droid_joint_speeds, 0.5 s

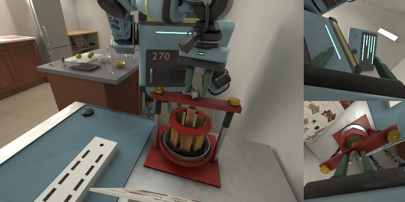R joints 128 2 -115 63 125 -83 89, 526 -2 1155, 0 0 -100, -59 -81 0, 35. L joints -2 12 -10 140 -32 62 -137, 193 113 1235, -18 -58 79, 57 59 56, 110. Torso joints 502. Base. Camera 897 -156 1337, -86 7 -50, 6 100 3

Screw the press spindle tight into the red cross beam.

[-0.13, 0.06, 0.24, 0.01, -0.23, -0.12, -1.97, 0.68, 0.00, 0.00, 0.00, 0.00, 0.00, 0.00, 0.00, 0.00, 0.001, 0.000, 0.000, 0.000]
